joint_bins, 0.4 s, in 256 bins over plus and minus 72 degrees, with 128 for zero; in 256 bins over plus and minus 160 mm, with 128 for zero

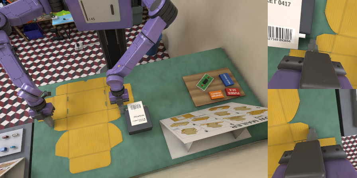R joints 104 46 51 83 -78 -47 45, 650 -299 17, 43 5 -90, 12 -99 1, 0. L joints 112 11 43 88 -79 -53 101, 601 76 17, 42 6 -91, 13 -99 0, 0. Torso joints 698. Camera 873 140 779, -46 1 -89, 6 100 -2

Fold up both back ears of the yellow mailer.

129 128 128 129 128 127 130 0 128 127 129 128 129 127 128 0 128
